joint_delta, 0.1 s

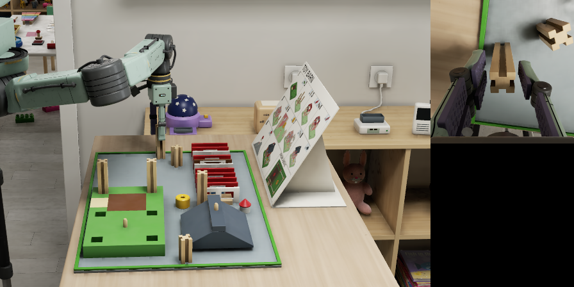R joints 32 105 -84 120 105 -88 65, 587 204 89, 0 0 -100, 38 -92 0, 38. Torso joints 605. Base. Camera 971 -1671 815, -11 92 -37, 99 13 2

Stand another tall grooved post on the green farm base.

R500500500500500500500462 B500500500
